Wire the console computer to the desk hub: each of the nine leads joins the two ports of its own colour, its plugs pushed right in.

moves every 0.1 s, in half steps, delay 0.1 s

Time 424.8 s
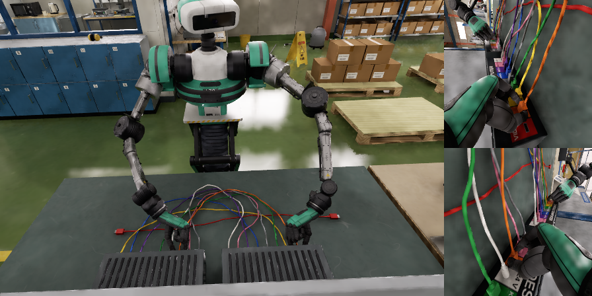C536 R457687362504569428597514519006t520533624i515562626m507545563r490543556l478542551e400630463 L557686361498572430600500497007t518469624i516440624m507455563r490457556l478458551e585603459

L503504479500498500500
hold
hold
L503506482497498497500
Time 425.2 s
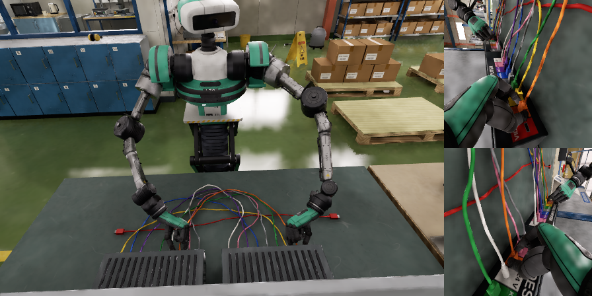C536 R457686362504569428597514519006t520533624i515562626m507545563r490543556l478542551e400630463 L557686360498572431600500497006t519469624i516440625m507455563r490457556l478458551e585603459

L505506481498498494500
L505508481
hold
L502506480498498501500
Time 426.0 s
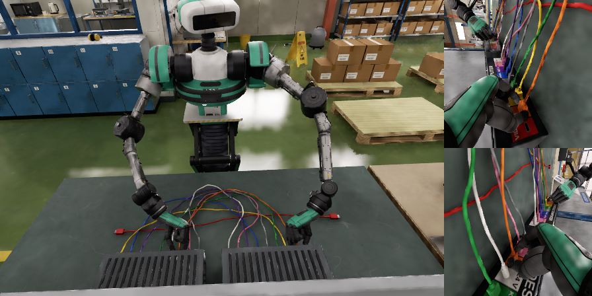C536 R457687362504569428597514519006t519533624i515562626m507545563r490543556l478542551e400630464 L557686360498572431600499496006t519469624i516440625m507455563r490457556l478458551e585603458

hold
hold
Re492492496
R500502497e483474489
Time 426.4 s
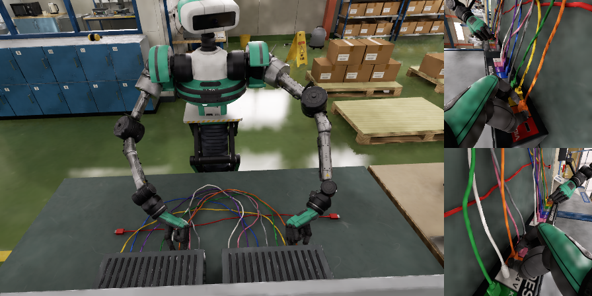C536 R457687362504569428597514519006t519533624i515562626m507545563r490543556l478542551e400630464 L557686360499572430600498496006t520469624i516440625m507455563r490457556l478458551e585603458

Re477462482
Re480458480
R500502497e482458479
Re488458479
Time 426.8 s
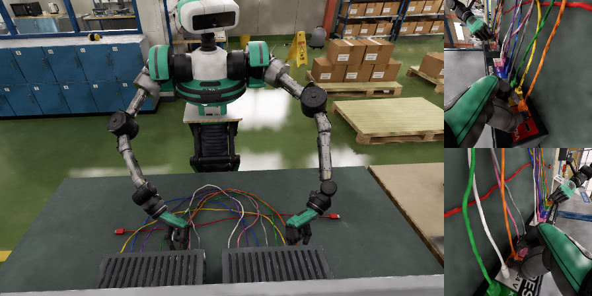C536 R457686362504569428597514519006t519533624i515561626m507545563r490543556l478542551e397623460 L557686360499572430600498496006t520469624i516440625m507455563r490457556l478458551e585603458

R502502499e490458479
Re493460480
R502504499e497462481
Re500464482
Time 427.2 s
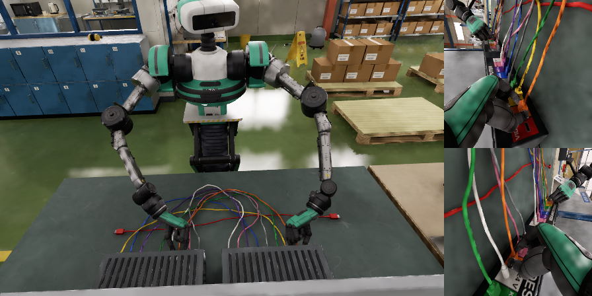C536 R457686362504569427597514519006t519532624i515561626m507545563r490543556l478542551e395615456 L557686360499572430600498496006t520469624i516440625m507455563r490457556l478458551e585603458

Re503466482
Re504468483
Re506470485
R502504499e506472485
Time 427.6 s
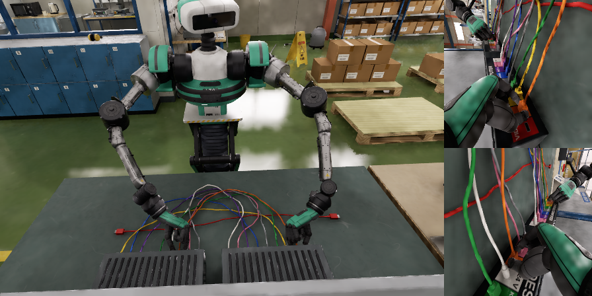C536 R457686361504569427597514519006t519533624i515561626m507545563r490543556l478542551e396608452 L557686360499572430600498496006t520469624i516440625m507455563r490457556l478458551e585603458

Re507474486
Re508476488
Re508476491
R502504499e509478489
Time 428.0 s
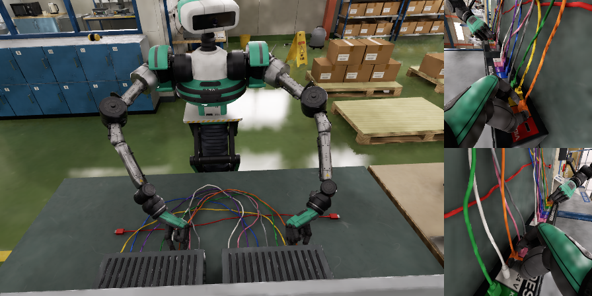C536 R457686361504568427597514519006t518533624i515561626m507545563r490543556l478542551e397603449 L557686360499572430600498496006t520469624i516440625m507455563r490457556l478458551e585603458

Re511478488
hold
Re511480491
R503504500t500522491i505475490 L503506485t499478492i503520491
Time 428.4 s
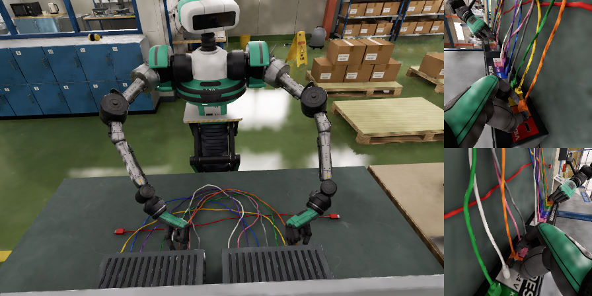C536 R457686361504568427597514519006t518533624i515561626m507545563r490543556l478542551e399599448 L557686360499572430600498496006t520469624i516440625m507455563r490457556l478458551e585603458

R501502502t500504499i501496499 L502502493t500496499i501504499
R503502503t500499500i500501500 L500498500t500501500i500499500
Rt500499500i500501500 L500498500t500502500i500499500
R501502502501500502500t500499500i500501500 L503500500i500499500
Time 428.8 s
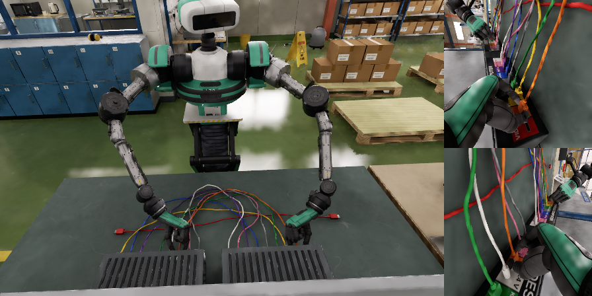C536 R457686361504569427597514519009t518530624i515564626m507545563r490543556l478542551e400597447 L557686360499572430600498497009t520471624i516439625m507455563r490457556l478458551e586602459

Rt500498500i500502500
R500498503502502499500i500502499 L503496503500498500500
R500494506502506493500t501497499i500502499 L503484516498494501500t496501500i499498500m500501506r500502505l500502504
R500492506501510492500 L501466533498492504500t496495499i500505499m500502510r500503509l501503508
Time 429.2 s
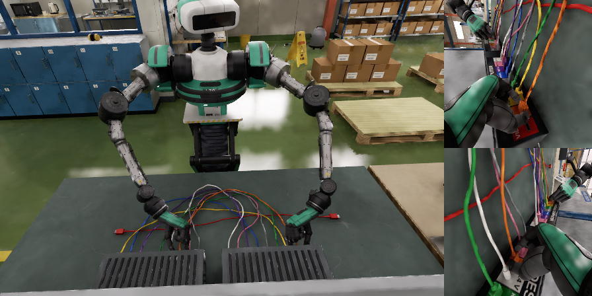C536 R457686362504569428598512517011t518529624i515565625m507545563r490543556l478542551e399596447 L557684362500571430600499499010t519471624i515436625m507455564r490458557l478459552e589601461

R501490510502514490500 L501446548t498488497i502513496m500501506r500501506l501502505
R501488510502514490500 L504442554498492501500t500480494i503520493m500500499r500499500l501499500
R501488510501514489500t499501501i499501501 L511456551500482500500t499505502i499493502m500500502r500500502l500500502
R499484514501514489500t498501501i500500501m500499505r500500503l500499501 L518476540500474500500i498487504m500500502r500501503l500500502
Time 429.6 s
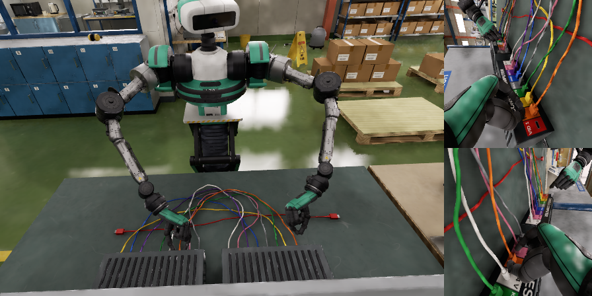C536 R457684364502570429599506508014t519527623i515566625m507545563r490543556l478542551e396597449 L558675371504571429600500505000t516460621i517449621m507456569r490459562l479460556e598593469

R500468528501512492500t497502501i500499500r500498506l501498505 L520492527500470500500m499499503l500500502
R497452539500512494500i500498499m499499508r500496505l501499504 L521502519500468500500m499500502r500500502l500500501
R485450547500518497500r500498505 L521506516500468500500
R473462546500524500500t499500500i500499500m499500505r500501503l501498503 L521506516500468500500
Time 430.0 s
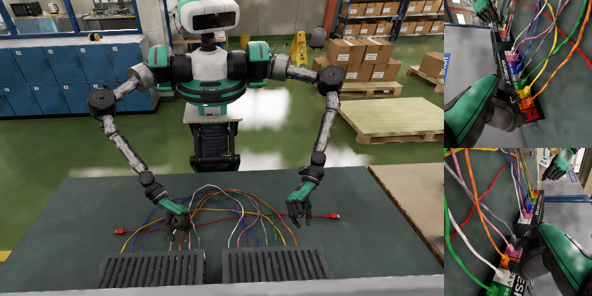C536 R455676372497570429600500496011t516529624i515565625m506544571r490540562l478540555e385594456 L564674377522571433595500531010t515471625i515436625m506456573r490460566l478461559e605590478

R466482531500530500500m500500502r500501503l501498503 L523506518500466500500m500500501
R463500518500534500500m500500502r500500502 L523506518500466500500
R461508512500536500500l500500501 L523506515500468500500
R461508509500536500500r500499501l500501501 L523504515499468498500
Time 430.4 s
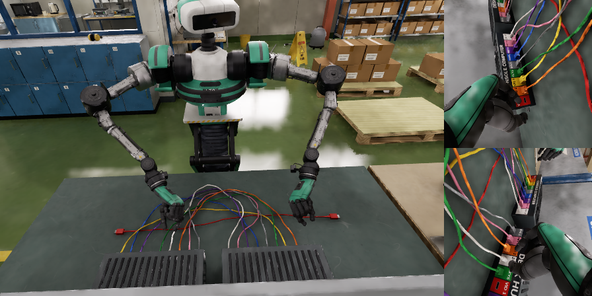C536 R448674377482570431597500475011t515529624i515565626m506543573r490541565l479538558e379596461 L569675381536571439586500551010t515471625i515436625m506456574r490460566l478461559e606591482

R461506509500536500500m500500501 L523504515499468498500
R462506511500536500500l500501501 L521506516500468500500
R461506512500538500500 L523506515500468500500
R462506511500538503500 L523506515500468500500
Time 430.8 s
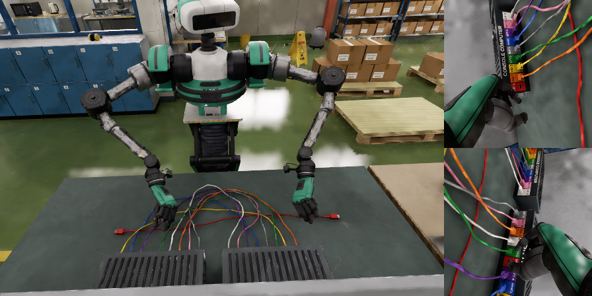C536 R439676379465571439587499450011t515529624i515565626m506543574r490540566l479539559e376600466 L574676385549571449572500570010t515471625i515435625m506456574r490460566l478461559e607593484

R462508511500536503500 L523506515500468500500
R462508511500536500500 L523506515500468500500
R462508511500536500500 L523506515499466498500
R461506509500536500500 L524506513499466498500
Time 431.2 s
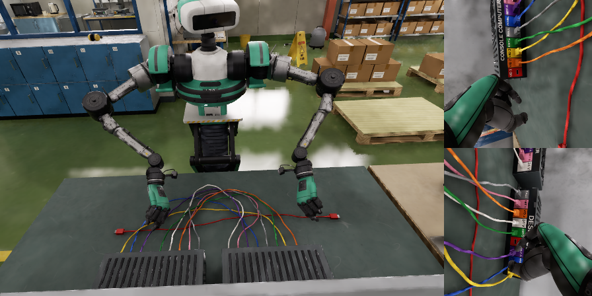C536 R430677382449571451570500428011t515529624i515565626m506543574r490540566l479539559e376603467 L580678388560571463553500585010t515471625i515435625m506456574r490460566l478461559e607595484

R461508509501536502500 L524506513500468500500
R461508509501536502500 L524506513500468500500
R461508509500536500500 L526508515500468500500
R459510511500536500500 L526510515502468499500
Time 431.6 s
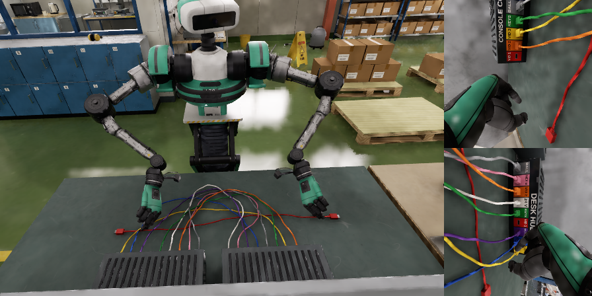C536 R421679385438571466548500412011t515529624i515565626m506543574r490540566l479539559e377606467 L586679392567571478531501595010t515471625i515435625m506456574r490460566l478461559e605597482

R456512510500538503500e509506492 L527512517502468499500
R452516511500538503500e511506491 L531518518500468500500
R451522513500536500500 L534522519499468498500
R451524513500532500500 L531522518499470498500
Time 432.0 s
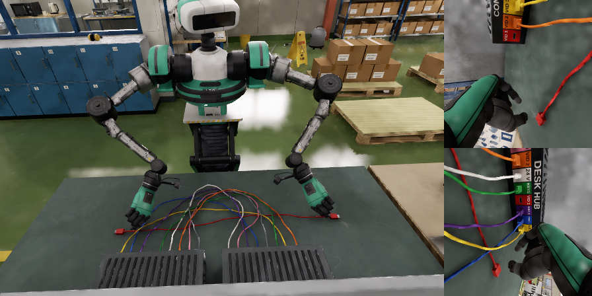C536 R410683388431571486519500402011t515529624i515565626m506543574r490540566l479539559e379608466 L593683397570571497504500600010t515471625i515435625m506456574r490460566l478461559e603600479

R459522511500526500500 L523518515500476500500
R471516506500518500500 L516512510500484500500
R487508503
L503502503
